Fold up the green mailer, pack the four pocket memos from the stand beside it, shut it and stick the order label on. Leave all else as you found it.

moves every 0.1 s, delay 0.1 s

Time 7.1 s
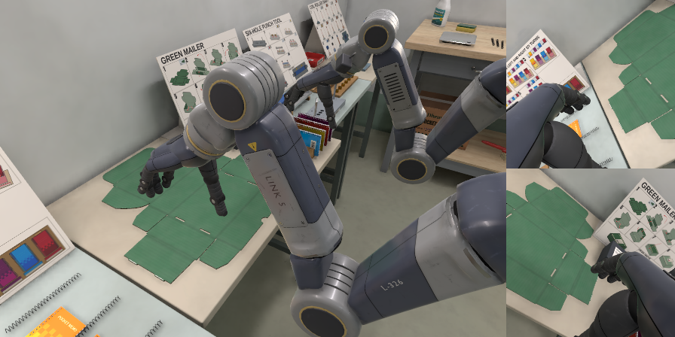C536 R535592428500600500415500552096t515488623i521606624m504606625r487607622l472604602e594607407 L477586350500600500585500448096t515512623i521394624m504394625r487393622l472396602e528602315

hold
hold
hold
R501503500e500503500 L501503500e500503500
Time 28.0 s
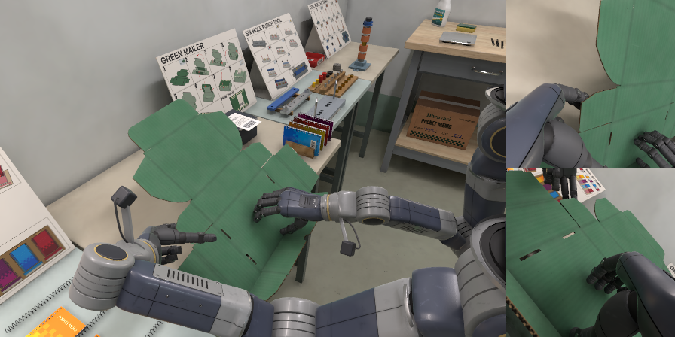C536 R513645393448580530417444505061t515508625i521584625m504583625r487586622l472588610e631652386 L473623365576539552565454440096t515513623i524394624m506394625r490460566l479461559e518629317

L522474500i500501500e499504483
L524478508e501504490
L522483519i500502501e502503495
Rt500502500 L520489526i500503501e501502495
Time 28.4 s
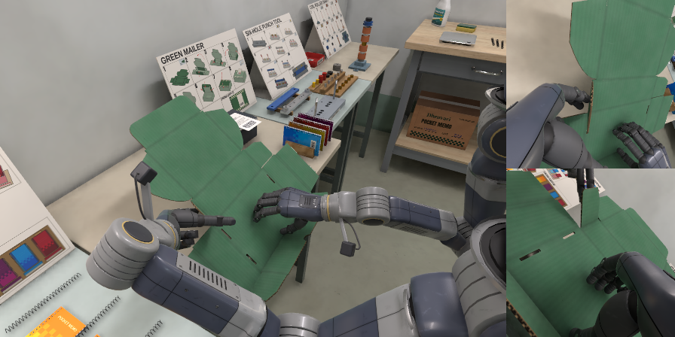C536 R513645393447579530418443505061t515507624i521584625m504583625r487586622l472588610e631652386 L482613366575539553566454440096t515513623i523392623m506394625r490460566l479461559e518631311

L515497529e501502494
L509504526e500502493
L502506513e500501494
L495505497i501501500
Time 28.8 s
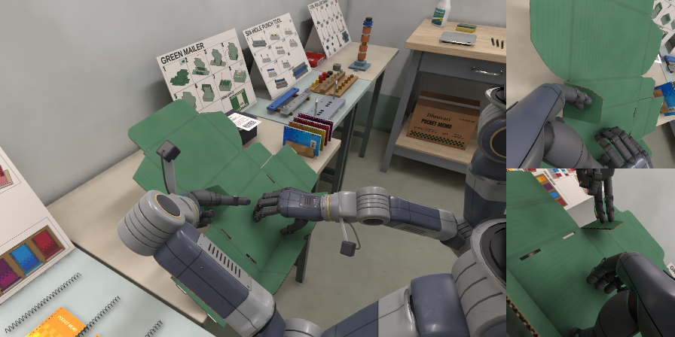C536 R513645393448580530417444505061t515508624i521584625m504584625r487586622l472588610e631652386 L488612377576539552565454440096t515513623i523396624m506394625r490460566l479461559e518632309

L486507484i501500500
L480511478
L480515484i500499500
L484518494
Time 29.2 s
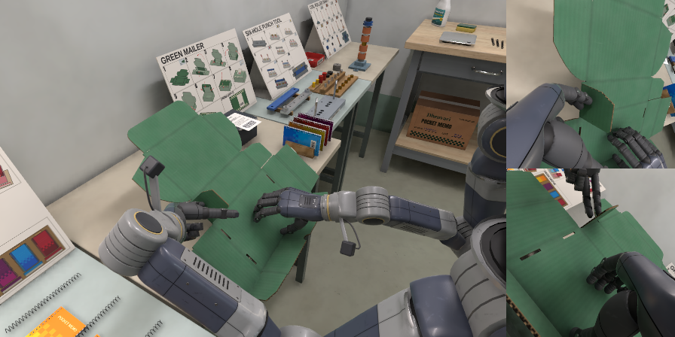C536 R513645393448580530417444505061t515508624i521584625m504584625r487586622l472588610e631652386 L481616371576539553565454440096t515513623i524396624m506394625r490460566l479461559e517632306

L489517505499500499500i499499500
R498505503500500500500 L494515514499500498500
R496505504497500495500 L501508523498500496500i500499500
R495506505494500489500 L506502528496500495500
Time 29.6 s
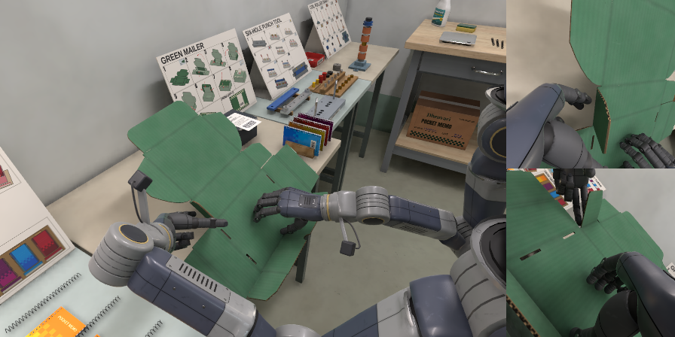C536 R513645393449581529417445506061t515508624i521584625m504584625r487586622l472588610e631652386 L477623374577537552564452440096t515513623i523395624m506394625r490460566l479461559e517631306

R494507506493500487500 L504502520498500498500
R495507505492501486500 L501505509501500502500
R496508503492500485500 L502506504502500504500
R496509503493500484500 L502506503502500505500i502505502
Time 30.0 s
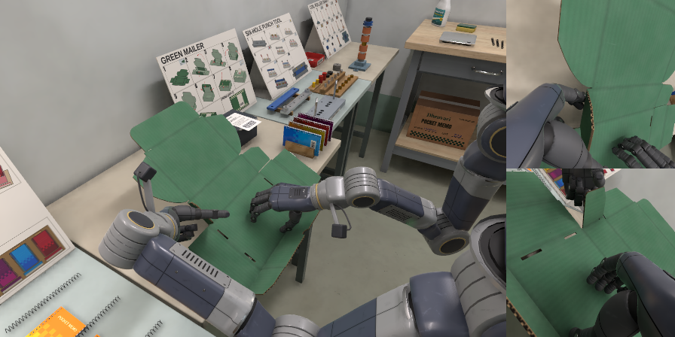C536 R511645394464591520408461511060t515508624i521584625m504582624r487586622l472588610e619652393 L477625380577537552564449442096t515513623i522390623m506394625r490460566l479461559e516630309

R497510503493500483500t499500500i500502500m501504501 L502506502503501506500i503507502
R497511503492500482500 L503506502503501505500i504508503
R497512502492500482500m501505502e467488518 L503506502503501505500i504509503
R497512502493501482500i501502501m501505502 L503506501503501506500
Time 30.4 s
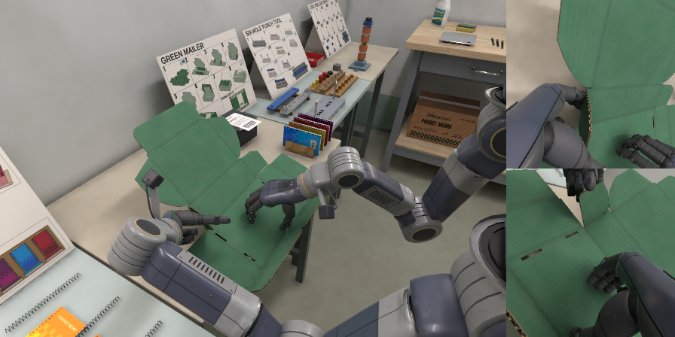C536 R510645394482598509403481514060t515509624i521584625m503583624r487586622l472588610e605649400 L477629381574541553567455441096t515513623i521390622m506394625r490460566l479461559e519633308

R498512502493500481500m501506502 L504506501503501506500i505509503
R499512501493500482500 L505506501503501506500i505509503
R501510500495500487500m501506502 L505507500503501506500i505509503
R502508499m501506502 L507508498503501506500
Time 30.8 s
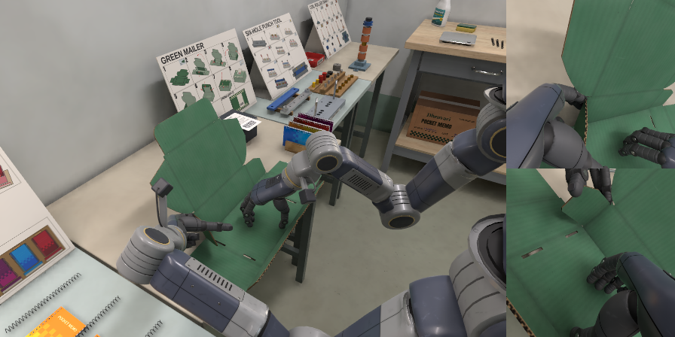C536 R510646395502600500401502515061t515509624i521585625m504584625r487586622l472588610e593644406 L478633381571544554570461440096t515513623i523394624m506394625r490460566l479461559e522636307

L510507497504501508500i504507502
Rm500506502 L512508497505501510500
Rm500506501 L514508496507501513500i500506502
Rm500506501 L514508495508502515500i499506502
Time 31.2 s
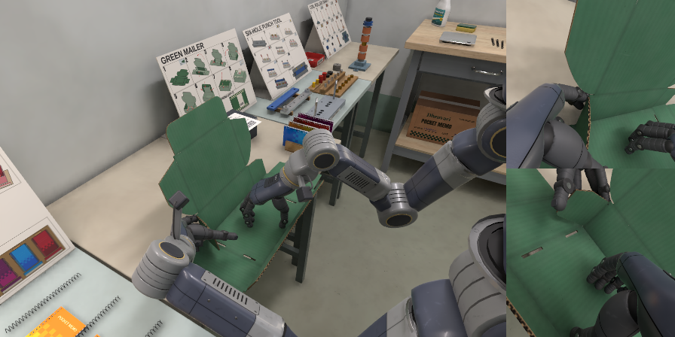C536 R510646395504600499401504515062t515509624i521586626m504585625r487586622l472588610e592643407 L480637380565550558575475438096t515513623i528396624m506394625r490460566l479461559e528640305

Rm500507501 L514509495508502515500i499507502
L513509496507501514500i498509502
L509506497504501509500
Li497509502
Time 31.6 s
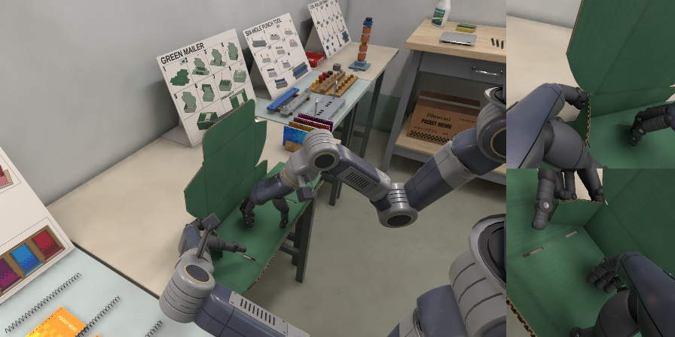C536 R510646395504600499401504515062t515509624i521586625m504585625r487586622l472588610e592643407 L484640378553555564577498437096t515513623i527396625m506394625r490460566l479461559e540647302

L503502500500501500500i496510503
Ri500499500 Li496511503
L503502500500500500500i496512503
L504503503503496504500
L505503506506492507500i497512503
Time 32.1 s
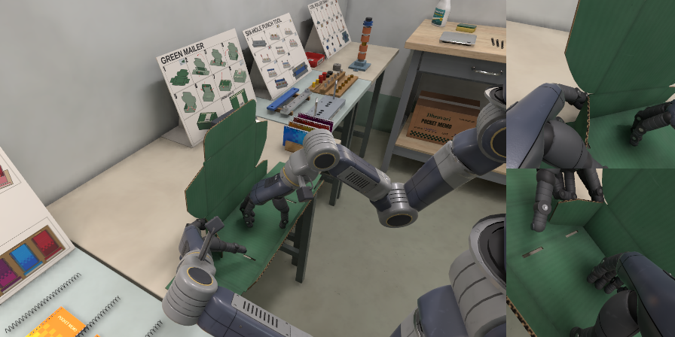C536 R510646395504600499401504515062t515509624i521586625m504585625r487586622l472588610e592643407 L484640378552555565577501437096t515513623i525397625m506394625r490460566l479461559e541647302

L506503508507490509500
Ri500499501m500507502 L506502510507489509500
L507502511507489509500
Ri500498501 L507502511507491509500i501506501
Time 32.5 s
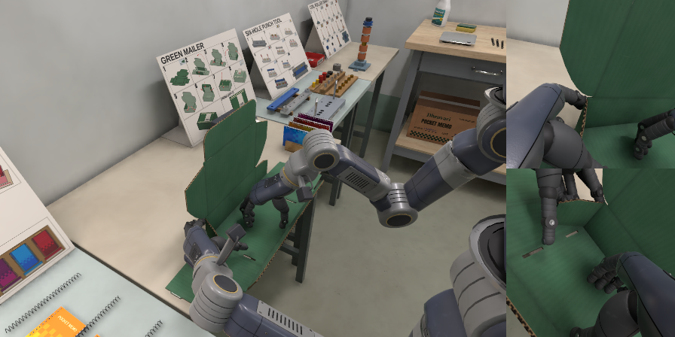C536 R510646395504600499401504515062t515509624i521586625m504585625r487586622l472588610e592643407 L484641381535554577585516450096t515513623i521402626m506394625r490460566l479461559e553651301

L507506507504495506500i501505501
Ri501499500 L506511505i502504501
Rm500507501 L505514504i502505501
Ri501498499 L505515503i502506501
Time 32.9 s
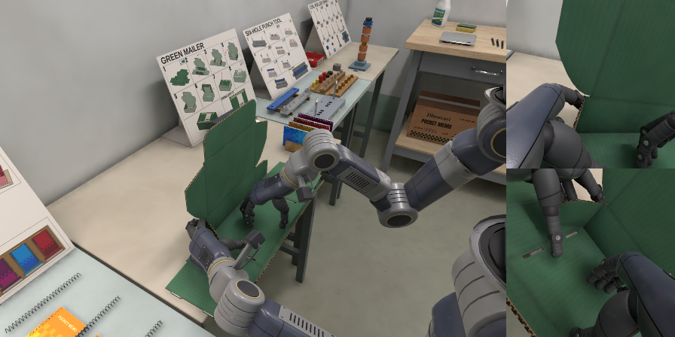C536 R510646395504600499401504515062t515509624i520586626m504585626r487586622l472588610e592643407 L484642383522550584588527461096t515513623i521401626m506394625r490460566l479461559e561652299

L505512502i502506501
Rm500507501 Li501507502
Rm500507501 Li500508502
Lt491500500
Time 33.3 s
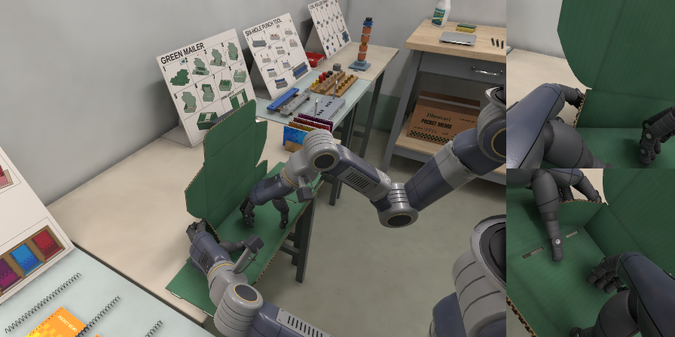C536 R510646395504600500401504515062t515509624i521585625m504585625r487586622l472588610e592643407 L484645383523550583588526460096t522512623i524400626m506394625r490460566l479461559e561652299

Lt490500499i500507501
Lt489500499i499507501
R503500503497502500500 Lt487500499i499508502
R505489508494507504500i500499501m501507502 Lt485500499i499508502
R507481519492510508500i500501501 Lt484500498i499509502
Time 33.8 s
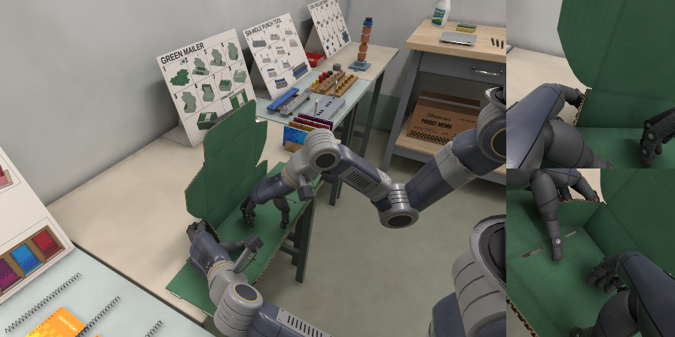C536 R510646395502600497402503518064t515509624i521584625m504590626r487586622l472588610e592643407 L484645384523550583588525460096t522512623i524401626m506394625r490460566l479461559e561652299

R511481530492511510500i500501500m500496500 Li499507501
R514486540492512511500m499493499 Lt486499498
R516492548492511511500 Li500507502
R517496552492510511500m500497499 Lt482499498
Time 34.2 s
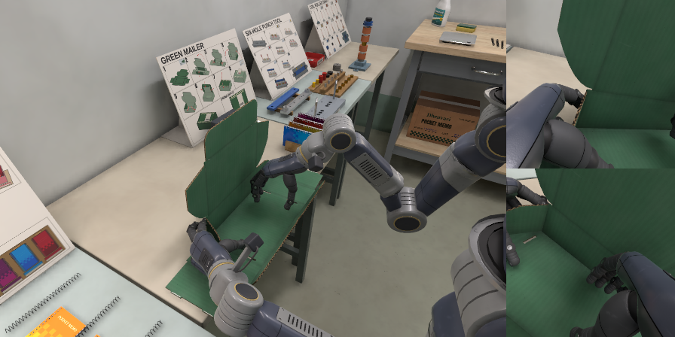C536 R515638409485598486407491535062t515508624i521585625m504587626r487586622l472588610e599646406 L484645384523550583588525460096t521513622i523403626m506394625r490460566l479461559e561652299

R518499552493510510500 Lt480499498i500507502
R518501552493510509500 Li500507501
R519502552493509509500 Lt482497498i500506501
R518501547494508508500 Lt484497499i500504501
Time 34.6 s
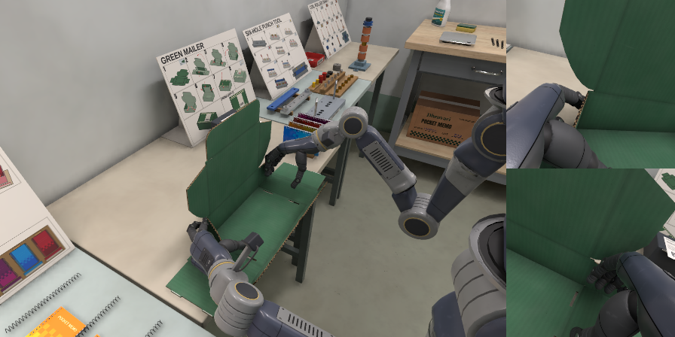C536 R522638432468592478415482550061t515508624i521585625m504585625r487586622l472588610e609649404 L484645384523550584588525461096t520516622i523400626m506394625r490460566l479461559e561652299

R515500538496507506500 Lt485496499i500503500
R506499529498505504500 Lt487496499i500502500
R495499521 Lt488496500i500501500
R485500513 Lt489496500i500500499
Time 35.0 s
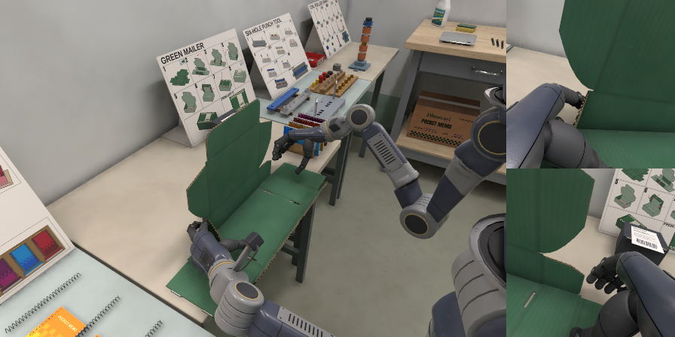C536 R526638448458588477421478558062t515508624i521585625m504585625r487586622l472588610e611650404 L484645384523550583588525461096t520515621i524399626m506394625r490460566l479461559e561652299

R478503505 Lt490496500i500499499
R477505495 Lt491496500
R479505484 Li500498499
R485503479 Li500498499
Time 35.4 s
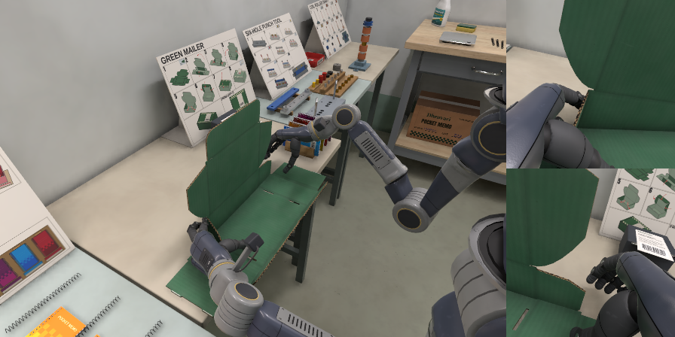C536 R517639449459588477421478558062t515508624i521585625m504585625r487586622l472588610e607648408 L484645384523550583588525460096t522515622i524398626m506394625r490460566l479461559e561652299

R493501478 Li500497499
R505500480 Lt490496500i500497499
R518501483 L503506501500500502500i500497499
R523501480
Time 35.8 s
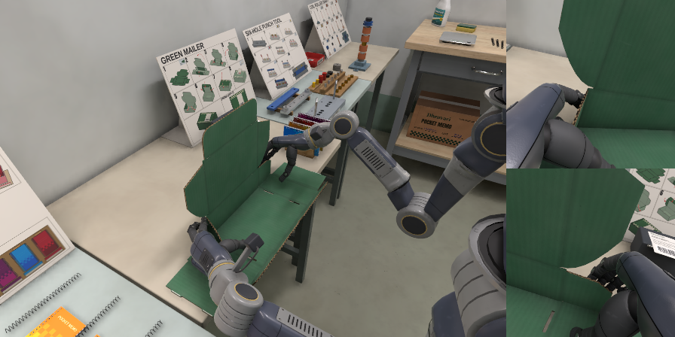C536 R516640440458588477422478558062t515508624i521585625m504585625r487586622l472588610e608649404 L484645384524550583588525460096t523514622i524395624m506394625r490460566l479461559e561652299

R522501474
R513501467 Ll501499500
R502501464i500498500 L502505500
R491501464i501495501
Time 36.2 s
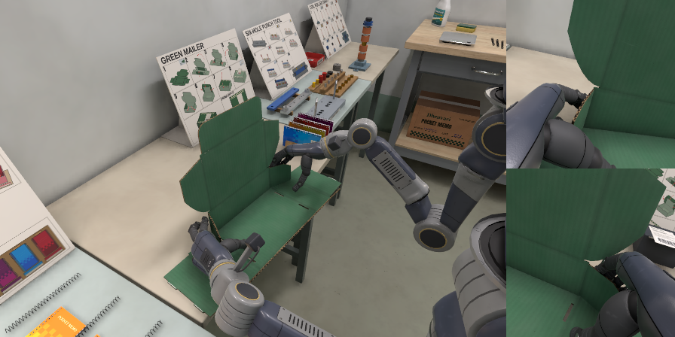C536 R524640429458588478423478559064t515508624i519590625m504585625r487586622l472588610e616652396 L485645384524551583588525459096t523514621i523395624m506394625r490460566l479461559e561652299

R484501467
R487500480i504491501 Lt490495501
R497499494i505489501 Ll500500501
R510500509500496500500i506488501 Li502502501r500500501
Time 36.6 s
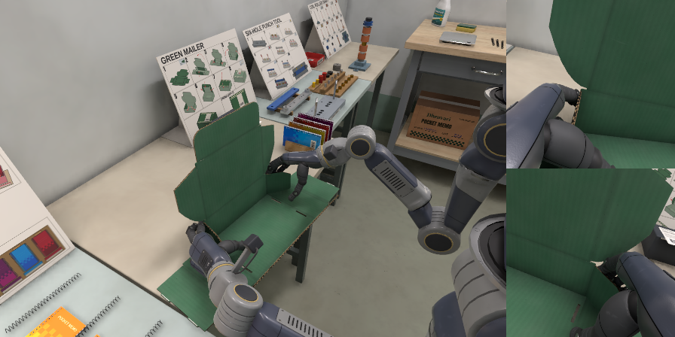C536 R520641421458588478423478560065t515508624i516592625m504585625r487586622l472588610e617652394 L484645383523550583588525461096t522515621i522393624m506394625r490460566l479460559e561652299

R524500523i506487500
R535499530 Li502502501
R541499529 Lt490494501l499501500
R536500523 Lt490493501i501502501
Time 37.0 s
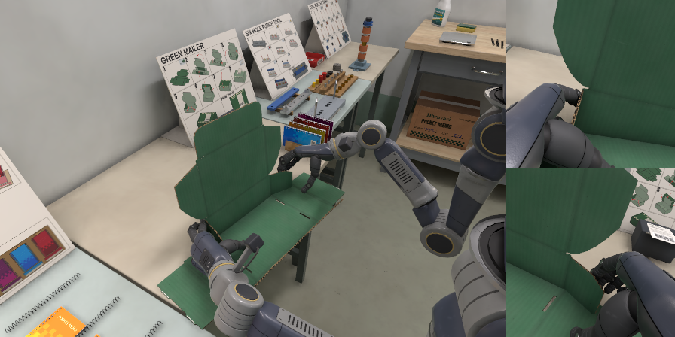C536 R531641431458588477422478558059t515508624i523579625m504585625r487586622l472588610e619652392 L484645384524550583588525460096t522515621i524393624m506394625r490460567l479460560e561652299

R526501518i500501500 Lr500500499
R518502511i499505500 Li501503501
R513503502i498506500
R506504491i498505500 Lt490493502
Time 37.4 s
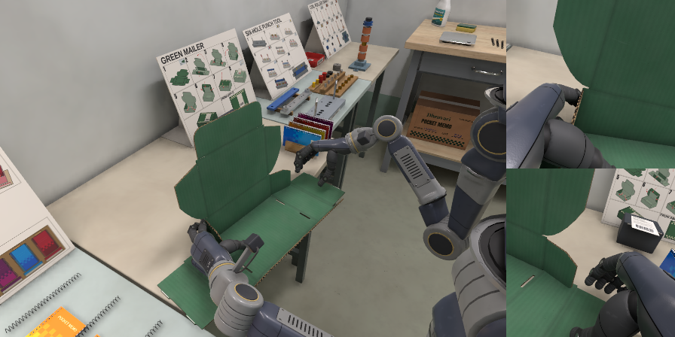C536 R542641437458588477421478558060t515509624i522582625m504585625r487586622l472588610e622652390 L484645384524550583588525460096t523515621i524394624m506394625r490460566l478461560e561652299

R498505480 Lt490492502
R492503480
R490501489
R486496500 Li500501500l501500499
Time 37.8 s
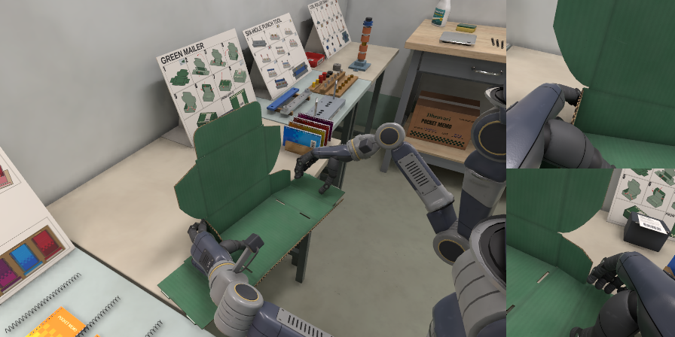C536 R541643430458588477421478558062t515509624i521585625m504585625r487586622l472588610e625652385 L485645384524551583588525459096t523514622i524395624m506394625r490460566l478461560e561652299

R479490508 Lt490492501r499500501
R475490509 Ll501499499
R476493503 Lt490492502i500502501
R477498493
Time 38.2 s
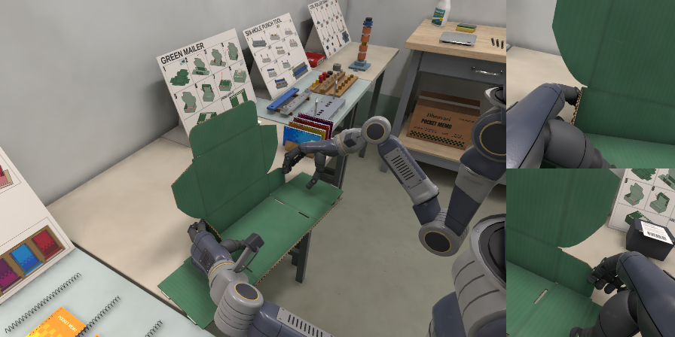C536 R532640433459588477422478558061t515509624i521585625m503585625r487586622l472588610e619652393 L484645384523551583588525460096t523512622i523394624m506394625r490460566l479461559e561652299

R474504483
R480506484 Lt490497500l500500501
Rm501502500
Lt490498500i502505502
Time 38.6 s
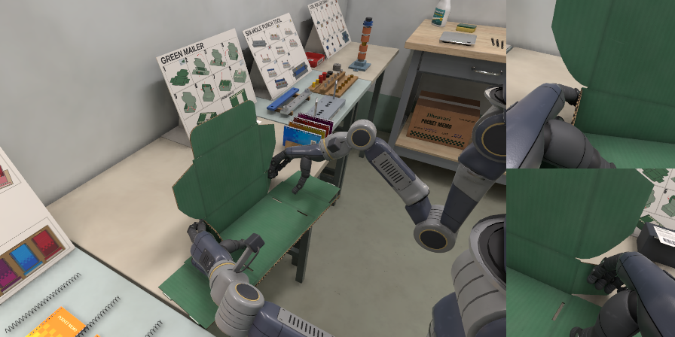C536 R522641428459588477421478558061t514509624i521585625m504584625r487586622l472588610e616652395 L484645384523550583588525460096t523510623i523392623m506394625r490460567l479461559e562652299

R500500500 Lt490499500i502506502r500500499l499500501
R500500500
Rm500502501 Lt490500499i501506502
hold
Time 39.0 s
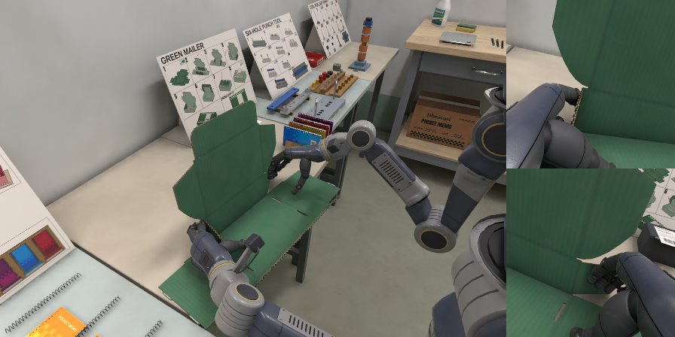C536 R522641428458588477421478558061t514509624i521585625m504585625r487586622l472588610e616652395 L484645384523550583588525461096t523510623i524395624m506394625r490460566l478461560e562652299

R494501491 Lt489501499i501505501
R485502480m500501500 Lt489502499l501501500
R480502472 Li501506501
R480502470 Lt489503498i501508502r501500500
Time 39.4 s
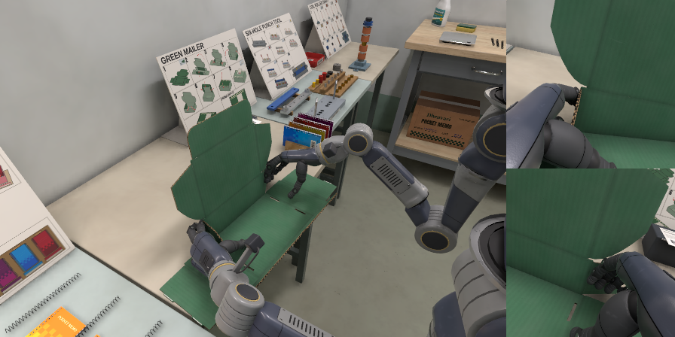C536 R518641423458588477422478558061t514509624i521584625m504585626r487586622l472588610e616652395 L484645384522550584589525461096t524509624i523396624m506394625r490460566l479461560e562652299

R487501479 Lt489504498i501509503
R496500493m501503500 Lt489505498i501510503
R508499511 Lt489505498i502511503l500499501
R518498526m500503500 Lr499500500
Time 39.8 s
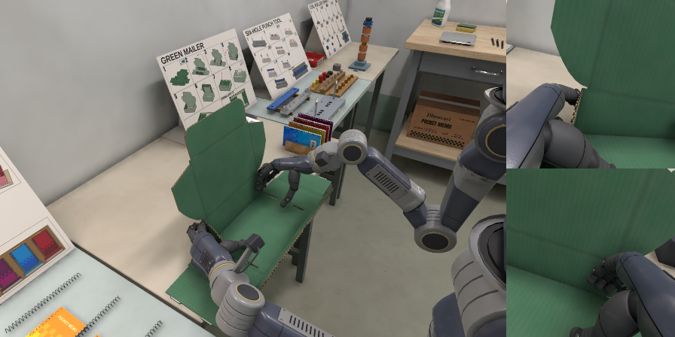C536 R514642417458588477421478558061t514509624i521585625m504584626r487586622l472588610e615652395 L484645384522550584589525461096t524512623i523401626m506394625r491460566l479462559e562652299

R523497535m500503500 Lt489503498l499499500
R524497538
R518498527
Rm499499500 Li500505501
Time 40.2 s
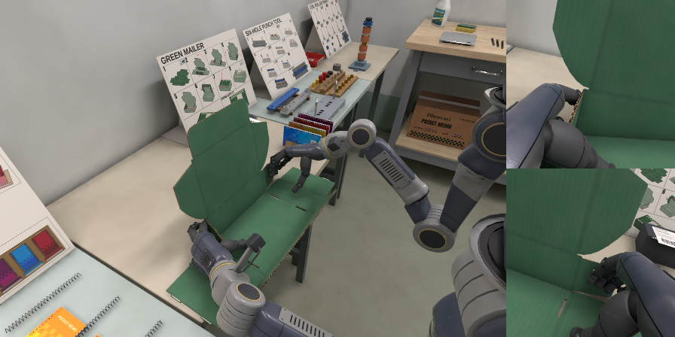C536 R524641431458588477422478558062t514509624i521585625m505587626r487586622l472588610e616652396 L484645384522550584588526461096t524514622i524403627m506394625r490460566l479461559e562652299

R502500501 Li499504501
hold
Rm500499500 Lt488501498i499504501
Lt490501498i500503500
Li500503500
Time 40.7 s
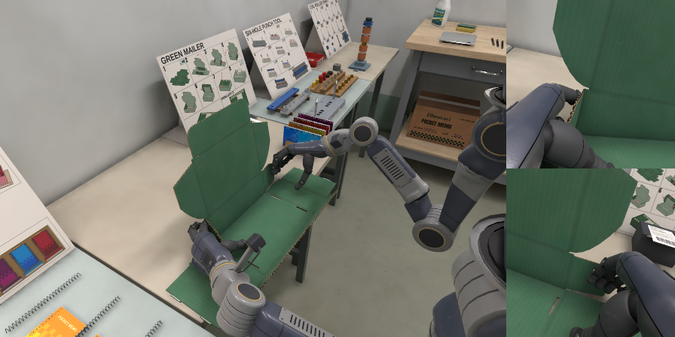C536 R525641432458588477421478558062t514509624i521585625m504586626r487586622l472588610e616652396 L484645384522550584588526461096t523514622i523402626m506394625r490460566l478461560e562652299

Lt490503498i500503501l501501500
Lt489503498i500504501
hold
Lt488503498i501504501
Li501502500r500499500
Lt487502498
hold
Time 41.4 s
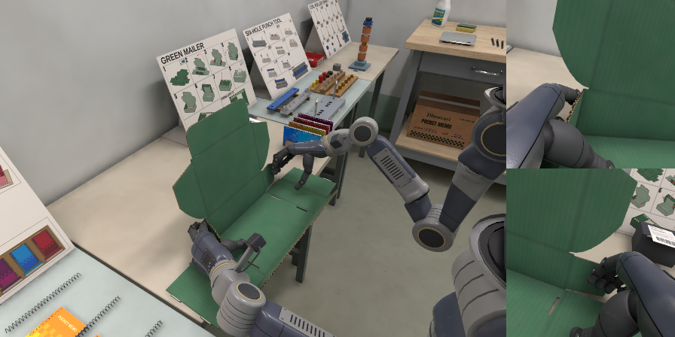C536 R525641432458588477421478558062t514509624i521585625m504585626r487586622l472588610e616652396 L485645384522550583588526461096t522514621i523403626m506394625r490460566l479461560e562652299

hold
Lt487503498
Lt486503498i501502501
hold
Li501503501l500499500
Lt485502498
Li500504501
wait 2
Lt485502498
Li501504501
Ll500501500
hold
Li501503501
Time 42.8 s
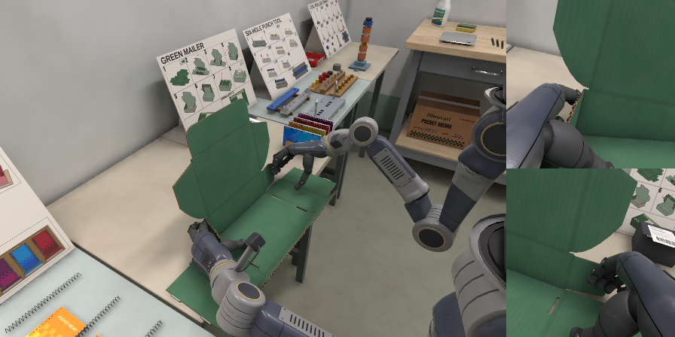C536 R525641432458588477421478558062t514509624i521585625m504585626r487586622l472588610e616652396 L484645384523550584589525461096t521514622i523401626m506394625r490459566l479461560e562652299

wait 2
Li500504500
R501499495500500499500t501493500i500507500m500506500r500507500l500506498 Lt485501498i500503500
R504499485501500496500t501485500i500515500m500515500r500515500l500511496
R504498475502500493500t500481499i500519499m500519500r500520500l501512495 Li501503501
R498498469503499493500t500486498m500514499l501508496
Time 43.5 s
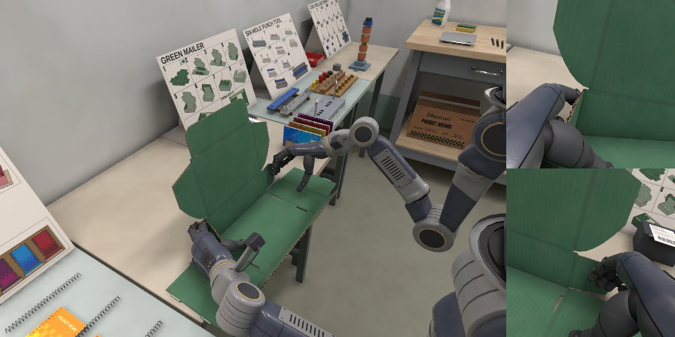C536 R526641430461589477421480558076t515502625i521593625m504592626r487593622l472594608e616652395 L485645384523550583589525461096t521514622i523403626m506394625r490459566l479461560e562652299

R490499467503499494500l500507496 Ll500499500
R486501466502500494500e491497508 Lt485501498
R484502467501500495500e488497510
R483502468501500496500 Lt486501498i500504501
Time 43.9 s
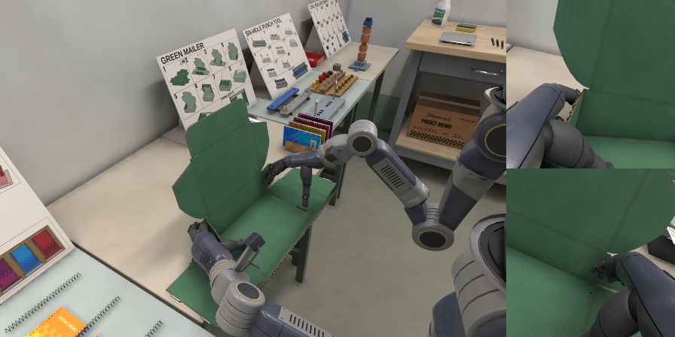C536 R522641416470593481419486557096t515488623i521606624m504606625r487607622l472603603e613651397 L484645384523550583589525461096t521514622i523403626m506394625r490459566l479461560e562652299

R482502468501499496500
R482502469501499496500 Lt487501498i500503501
R481502469501500496500 Lt488501498
R480502470501500496500 Lt488502498i501502500l500501501
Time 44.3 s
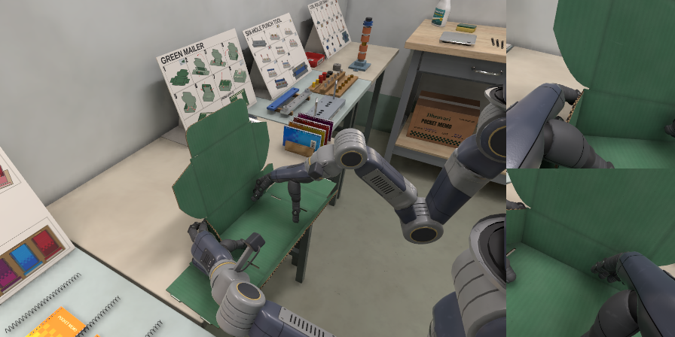C536 R515642402476595482418490556096t515488623i521606624m504606625r487607622l472604602e605649400 L484645384523550583589525461096t522514622i523402626m506394625r490459566l479460559e562652299

R480503470502500496500 Li501502500
R480504470502500496500 Lt487502498i501502500
R480504471501499496500 L502504500t486502498i500503501
R480504471501499496500 L502503500i500504501r500501500
